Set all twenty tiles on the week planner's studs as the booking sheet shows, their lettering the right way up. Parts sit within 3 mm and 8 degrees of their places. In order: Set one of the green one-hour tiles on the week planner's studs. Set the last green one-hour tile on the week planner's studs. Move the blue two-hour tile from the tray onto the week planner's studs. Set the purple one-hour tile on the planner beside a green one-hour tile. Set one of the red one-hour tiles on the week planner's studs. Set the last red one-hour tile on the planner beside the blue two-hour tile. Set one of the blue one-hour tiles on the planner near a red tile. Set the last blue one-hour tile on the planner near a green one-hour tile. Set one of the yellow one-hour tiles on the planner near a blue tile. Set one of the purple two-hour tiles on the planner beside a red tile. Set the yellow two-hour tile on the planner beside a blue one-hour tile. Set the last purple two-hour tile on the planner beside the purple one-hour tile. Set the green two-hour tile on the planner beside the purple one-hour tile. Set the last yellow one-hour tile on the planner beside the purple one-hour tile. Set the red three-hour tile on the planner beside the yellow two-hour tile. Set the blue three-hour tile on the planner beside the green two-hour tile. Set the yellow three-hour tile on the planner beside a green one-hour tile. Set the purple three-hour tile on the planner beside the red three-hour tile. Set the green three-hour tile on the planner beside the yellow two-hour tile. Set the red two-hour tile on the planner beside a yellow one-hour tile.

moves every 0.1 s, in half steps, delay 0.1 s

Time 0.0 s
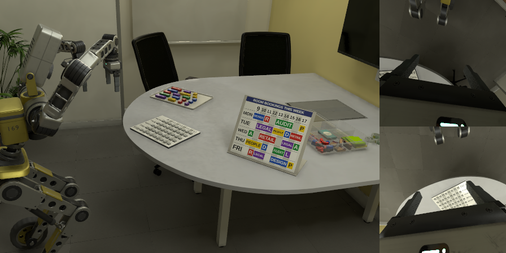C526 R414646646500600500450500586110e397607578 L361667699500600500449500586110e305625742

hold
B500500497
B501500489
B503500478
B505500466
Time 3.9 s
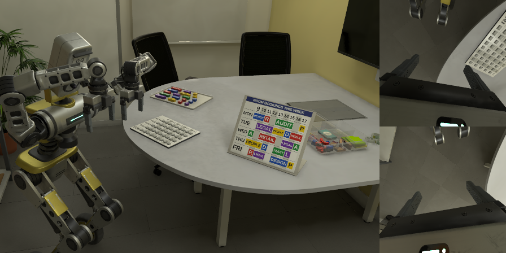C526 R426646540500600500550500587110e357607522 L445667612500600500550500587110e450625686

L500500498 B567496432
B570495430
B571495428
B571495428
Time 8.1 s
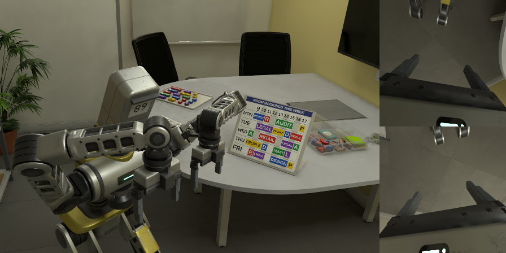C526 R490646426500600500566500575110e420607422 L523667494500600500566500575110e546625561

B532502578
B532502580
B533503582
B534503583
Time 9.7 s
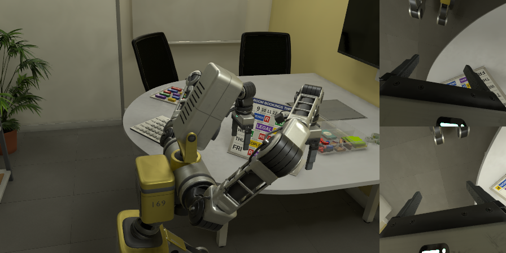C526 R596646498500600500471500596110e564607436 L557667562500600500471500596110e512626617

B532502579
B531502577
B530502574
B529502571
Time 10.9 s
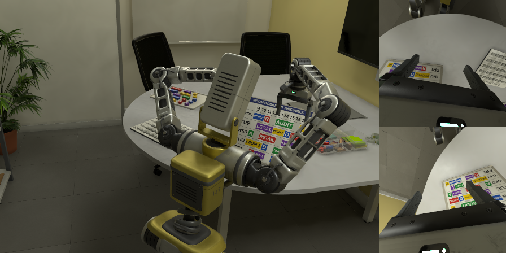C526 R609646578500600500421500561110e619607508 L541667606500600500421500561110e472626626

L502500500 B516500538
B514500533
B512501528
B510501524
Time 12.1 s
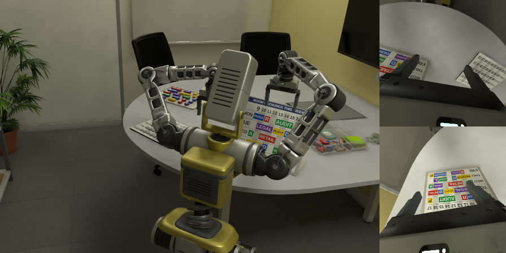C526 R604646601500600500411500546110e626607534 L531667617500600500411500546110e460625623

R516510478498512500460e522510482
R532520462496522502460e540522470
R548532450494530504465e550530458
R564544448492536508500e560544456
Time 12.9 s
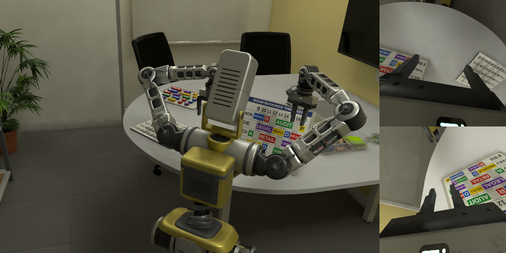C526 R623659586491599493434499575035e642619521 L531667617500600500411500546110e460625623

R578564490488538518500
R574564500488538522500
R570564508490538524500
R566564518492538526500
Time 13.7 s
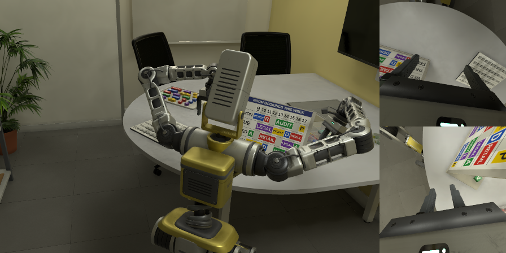C526 R654688590449586496492500600035e656644526 L531667617500600500411500546110e460626623

R530562552504548536500e514562526
R518560556508552538500
R504554558512556538500
R484548558516558536500
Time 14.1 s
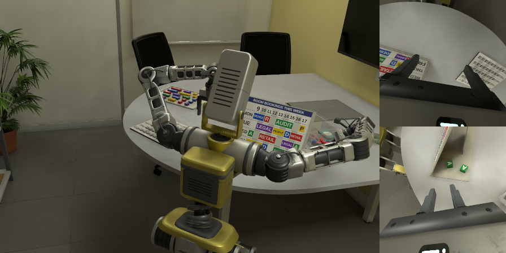C526 R659702601430568521529500596035e659657529 L531667617500600500411500546110e460625623

R468542554518560532500
R458530546516554526500
R454522534514544518500
R460514522510528510500
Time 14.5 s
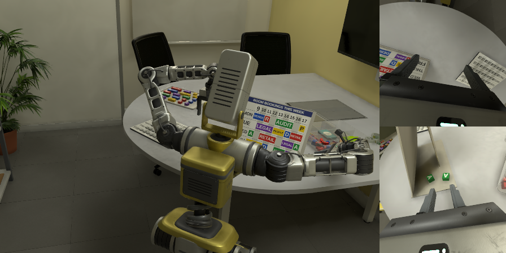C526 R654710611432550553562501579035e660663519 L531667617500600500411500546110e460625623

R472508512506516504500
R484502506504506502500
R494500502
hold
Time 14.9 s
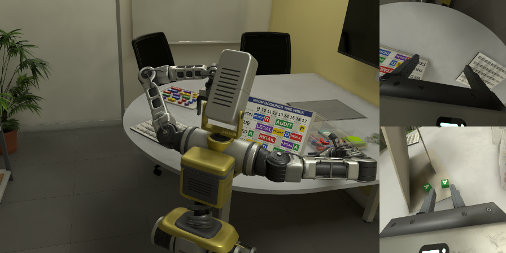C526 R648712614438544565573500569035e660665513 L531667617500600500411500546110e460625623

R500500500500500500500
R498500502
R492508512500502500500
R486516522500504498500
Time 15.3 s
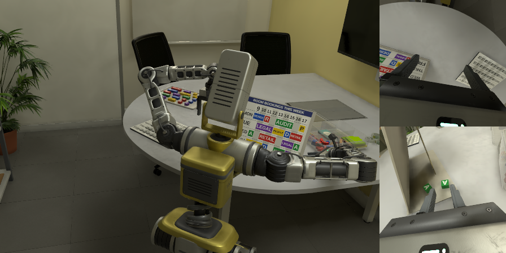C526 R648712614438544565573500569035e660665513 L531667617500600500411500546110e460625623

R480524530500506498500e500498524
R474526534
R474526532498502500500
R478522526
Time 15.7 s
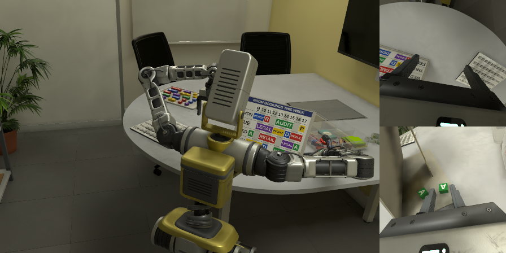C526 R643717621440544567575500566035e660665518 L531667617500600500411500546110e460625623

R486514518
R490510510
R496504506
hold
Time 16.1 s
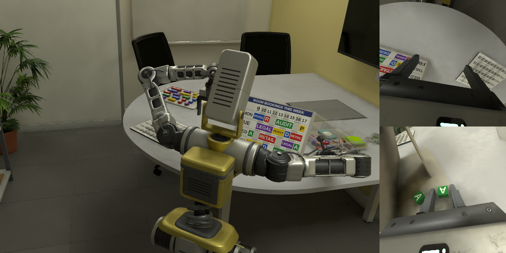C526 R640721624441545567575500566035e660667523 L531667617500600500411500546110e460625623

hold
hold
R500500500500500500465
hold
hold
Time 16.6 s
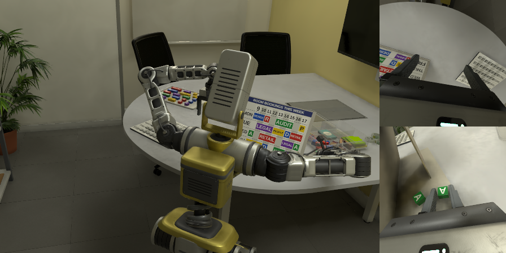C526 R640720625441545567575500566023e660667523 L531667617500600500411500546110e460625623

hold
R504496496
R510486488
R522476476
R534468462500496500500
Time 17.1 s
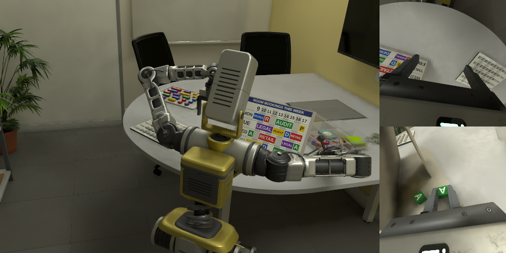C526 R642718623441545567575500566023e660666520 L531667617500600500411500546110e460625623

R542464442500492500500
R546458422500488500500
R538456406500488500500
R520460398500488500500
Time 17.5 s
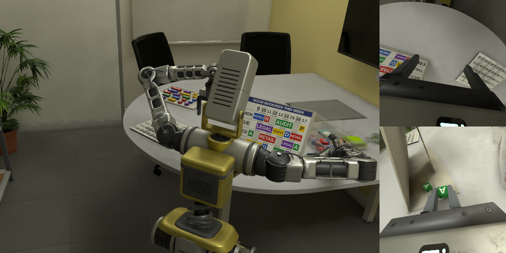C526 R650711611438545564572500570023e660665512 L531667617500600500411500546110e460625623

R492466398500490500500
R464472406500490500500
R438482420
R414492434500496502500
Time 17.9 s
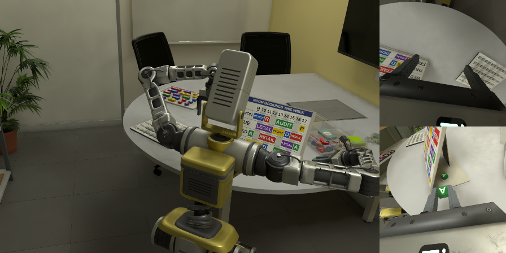C526 R648703588433545559566499575023e654668488 L531667617500600500411500546110e460625623

R396504452e460532430
R388516472
R386524490500500500500
R386536502
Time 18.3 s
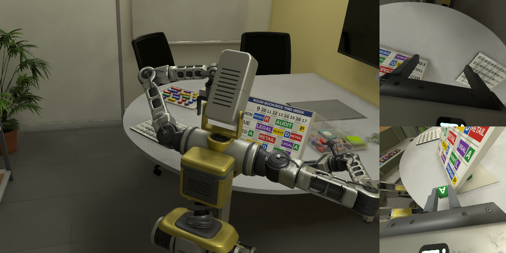C526 R625705579432545559566500576023e648673476 L531667617500600500411500546110e460625623

R396544510
R412548514500502500500
R436548514
R460542510
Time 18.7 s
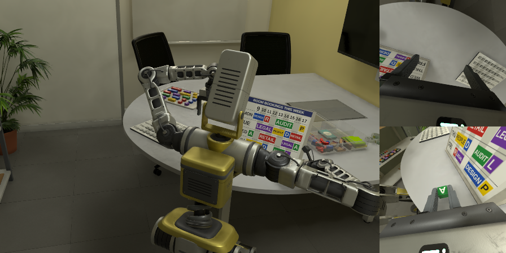C526 R606713581433545559566500575023e649672479 L531667617500600500411500546110e460625623

R478534506
R492524504
R498514502
hold
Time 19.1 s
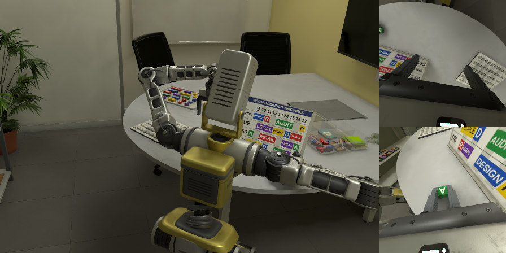C526 R600721583433545559566500575023e653670485 L531667617500600500411500546110e460625623

hold
hold
R500500500500500500512 L500500500500500500460
L500500500500500500460
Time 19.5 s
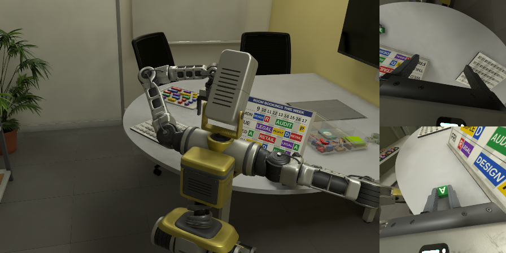C526 R600721583433545559566500575029e653670485 L531667617500600500411500546089e460625623

L500500500500500500460
L500500500500500500463
hold
hold
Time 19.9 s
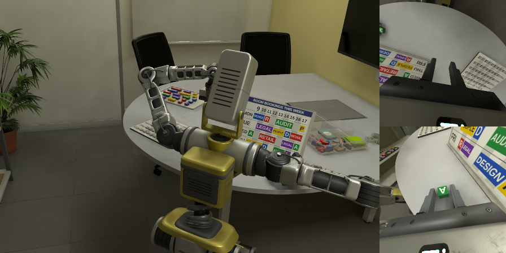C526 R600721583433545559566500575035e653670485 L531667617500600500411500546033e460625623

R506494498 L506500498
R514484492 L514500492500502500500
R536472486 L538500480500504500500
R560460482 L570500464500508500500
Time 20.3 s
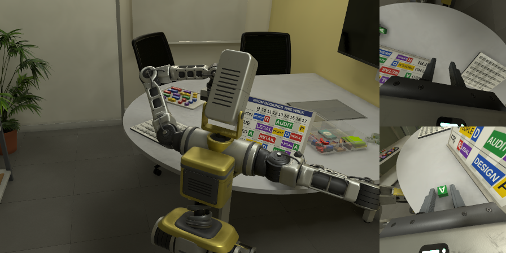C526 R604718581433545559566500575035e651671480 L535667615500600500412500547033e464624624

R586452484498498500500 L596500452500510500500e598462496
R602452488498496498500 L608500444500510500500e612460488
R610458500498492498500 L614500442500512500500e620470483
R612466516498488498500 L616502440500512498500e622480477
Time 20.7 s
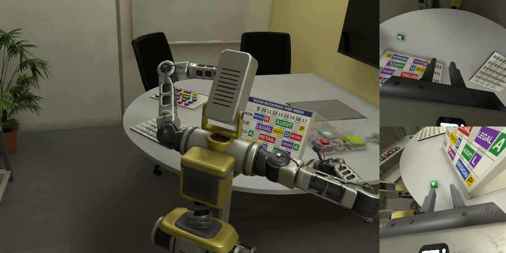C526 R621709578433546558565500576035e648672476 L554667605499600500415499553033e481618623

R608476534498482498500 L616520442500512498500e620492473
R600488550500478498500 L614544442500512498500e622508473
R584500566500474500500 L614574444498512500500e624526473
R564512578500472500500e533482650 L612600444498512500500e622542471
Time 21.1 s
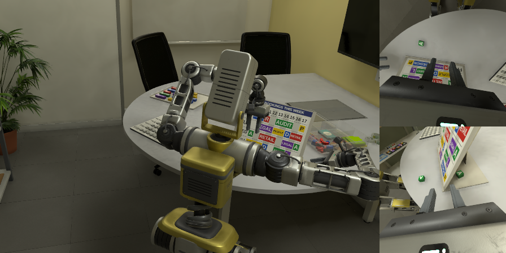C526 R644704586426547547554500584035e656667491 L579674593500600500420499560033e508616618

R536520584500468502500 L600616450500510498500e612552468
R506526582502466504500 L582622458500508498500e594560474
R478524576504470506500 L556622472500506498500e570558482
R454526560502474506500 L528618488
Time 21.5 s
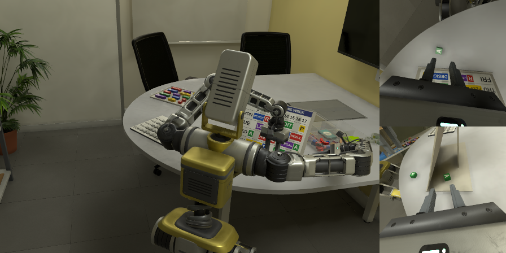C526 R650708603415545529532500595035e660666524 L599698582499600500425499566033e532626611

R448524540502482506500 L508598498
R458520522502490502500 L500562502
R474514510 L500530502
R488506504500500500500 L500512502
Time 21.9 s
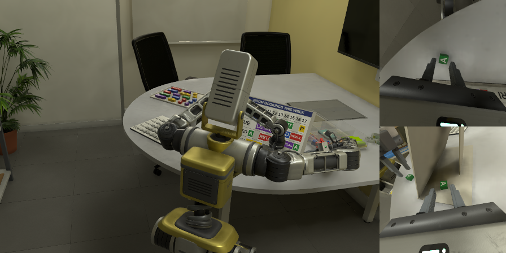C526 R640713611411542519521499598035e657670539 L601716582500600500425500566033e540636611

hold
L500500500
hold
R496504500
R486510502
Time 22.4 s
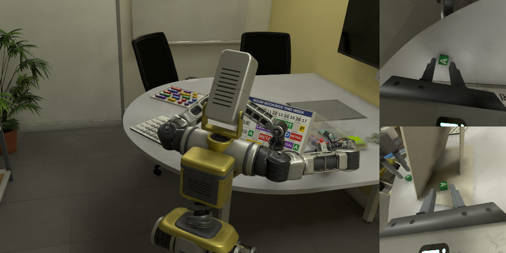C526 R640713611411542520521500598035e657670538 L601717582500600500425500566033e540637611

R476518504498500500500 L500504500500500498500
R468524506 L498512502500498498500
R464526508 L496520504
R468524506 L498524502
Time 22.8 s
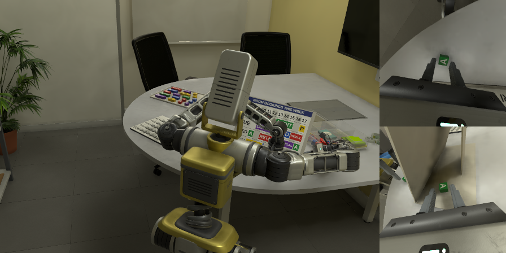C526 R635716612411542519521500598035e657671538 L601718582501600500425501566033e540637611

R476518506 L500524500
R484512504 L500518500
R490506502 L500512500
hold
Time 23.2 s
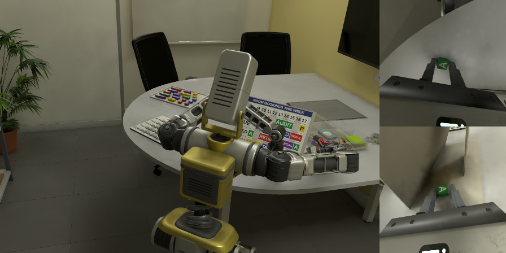C526 R629721613411542519521500598035e657672538 L600723582501600500425501566033e541639611

R500500500
hold
hold
R500500500500500498465 L500500500500500500467
hold
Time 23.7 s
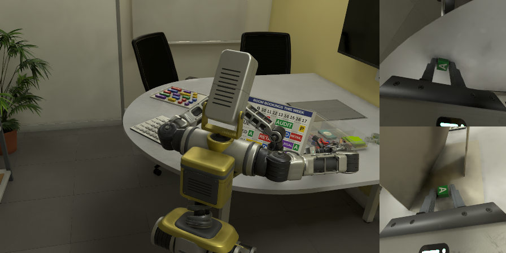C526 R629721613411542519521500598035e657672538 L600723582501600500425501566033e541639611

R500500500500500500500
hold
R506498498 L500494500
R518490496 L500480500
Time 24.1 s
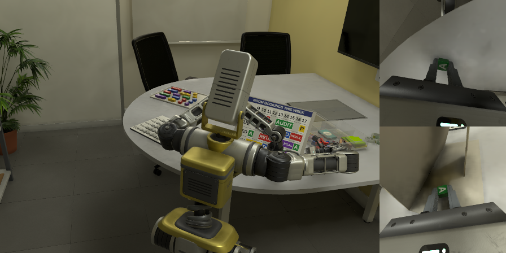C526 R629721613411542519521500598023e657672538 L600723582501600500425500566023e541639611

R538480490500504500500e502486492 L494456506500496500500
R562468484500508500500 L482424516500492500500
R580460472500514500500 L462418532500484500500
R584456456500520500500 L434442552500472502500e424450530
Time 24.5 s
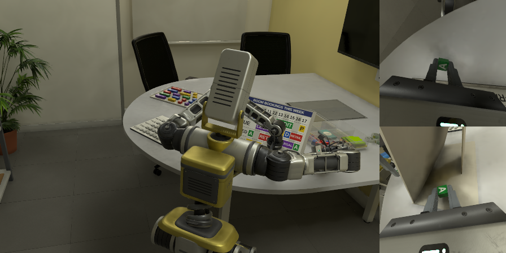C526 R640715610412542523525500597023e658670535 L598711584501600500422501562023e534631614

R572454442500526500500 L414468568500464502500e408456538
R546452432500528500500 L404488576500460502500e400468542
R514456428500528500500 L402498578500458502500e398476540
R482464428500526500500 L400502580500458502500e396482534
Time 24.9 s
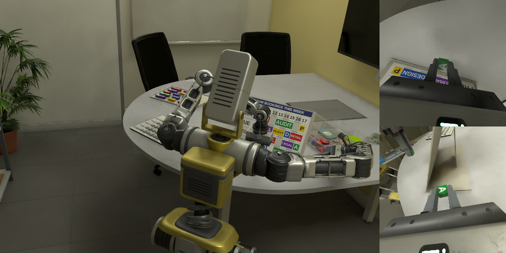C526 R652707599418542537541500591023e660667519 L582705597501600500410501543023e518625621

R452474432500524502500 L402500580500458500500e392488526
R424488440500522502500 L402500580500458500500e392494520
R402504452500518500500 L402500580500458502500e392500514
R390518468500514500500 L400500580500458502500e394504506
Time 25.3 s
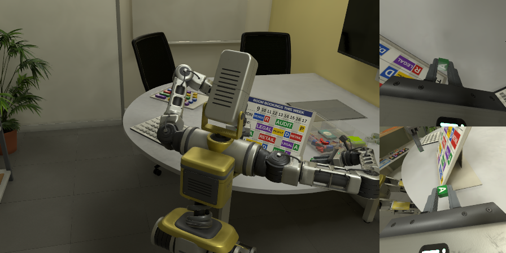C526 R641701584427542554560500580023e653669485 L558705616501600500400501508023e489622627

R386532480500510502500 L402502578500458502500e390522508
R386542490500506502500 L402502580502458502500e384554516
R392550500500504500500 L402502580502458502500e384572512
R404552506 L402500582500458500500e392574500
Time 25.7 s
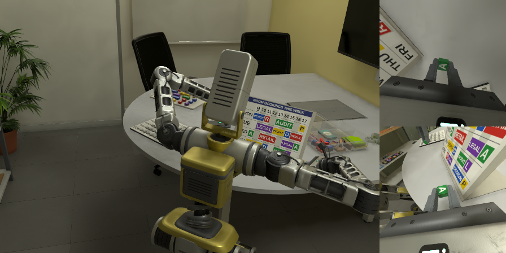C526 R617709580431542559565500576023e649671477 L536706633501600500403501477023e464632629

R424550508500502500500 L402500582500458502500e404568490
R448542508 L402500582502458502500e418560482
R468534506 L402502582502458502500e430556478
R484524502 L402500582500458502500
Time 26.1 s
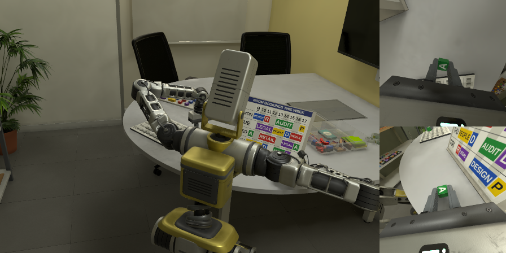C526 R602719582432542560566500575023e652670483 L515706650501600500415501448023e445646626

R494516502 L410506574500462502500
L428516560502470502500
L452528540502480502500
L476536520e490526498
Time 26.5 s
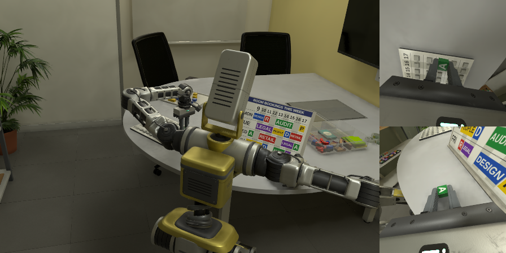C526 R600721582432542560566500575023e653670484 L498708664500600500431500428023e438652622

L492534508500496500500e496522502
L500522502e500508502
L502510500
hold
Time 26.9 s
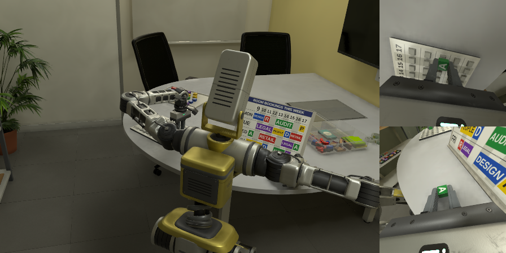C526 R600721582432542560566500575023e653670484 L496714665500600500433500426023e438655623

hold
hold
L500510500
L500520500
L500526500
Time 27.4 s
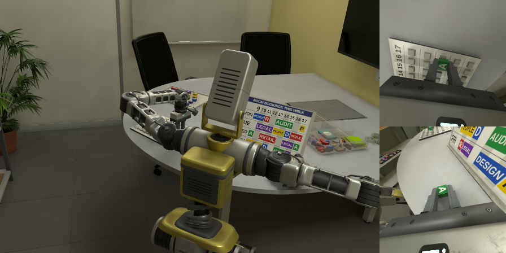C526 R600721582432542560566500575023e653670484 L496715665500600500433500426023e438655623

L500524500
L500520500
L500514500
L500508500
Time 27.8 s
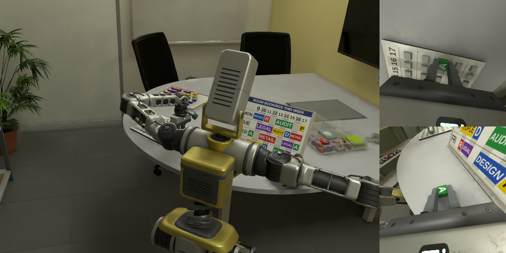C526 R600721582432542560566500575023e653670484 L496721665500600500433500426023e438656623

hold
hold
L500500500
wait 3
R500500500500500500512 L500500500500500500510
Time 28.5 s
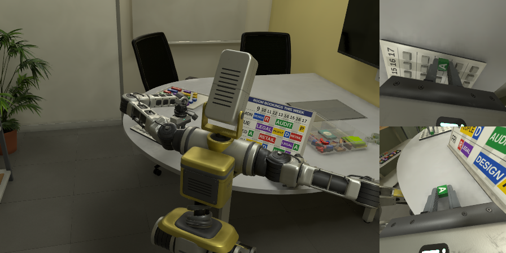C526 R600721582432542560566500575023e653670484 L496721665500600500433500426023e438657623

hold
hold
hold
R502496498 L500496500
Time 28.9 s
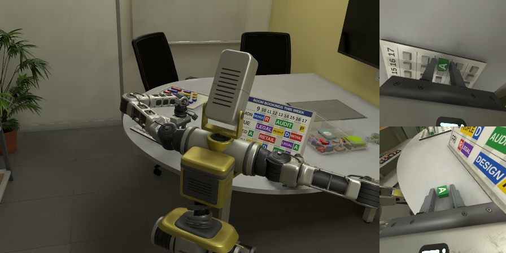C526 R600721582432542560566500575035e653670484 L496721665500600500433500426033e438657623

R510484494498500498500 L500482500
R524468490494500492500 L506464496
R546456484486500484500 L520440484
R566452482476500474500 L542434466
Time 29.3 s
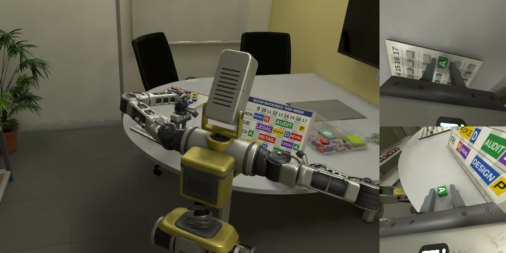C526 R604717580434547559566500575035e651670481 L497715665500600500433500426033e438656623

R582454480468500464500 L568456444
R592460482462500458500 L588484428e542466524
R596466482458500454500 L600498420500502500500e558462530
R598472484456500452500 L604500416e572464534
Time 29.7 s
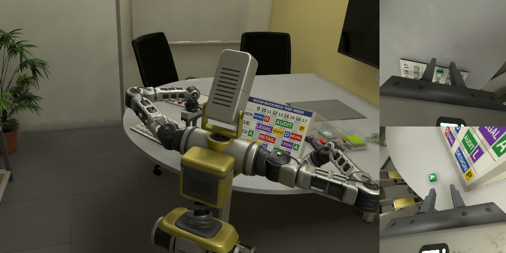C526 R625706576454579541566500575035e651668481 L515707650500600500432500426033e447648628

R596476484454500450500 L604500416e582466534
R592476484456498450500 L604500416e594466532
R584480484460498454500 L604502416e604466526
R570484488466500462500 L604502416e614468518
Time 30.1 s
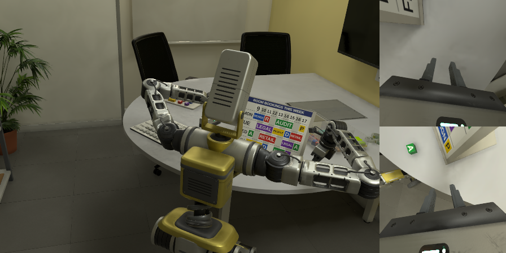C526 R643702573483597516567500575035e656665492 L535707634500600501432500427033e461642633

R548488492476500474500 L604500416e620472511
R526492496484500484500 L606498416e624478501
R510498498 L606500416e626482491
L604502416e626488481
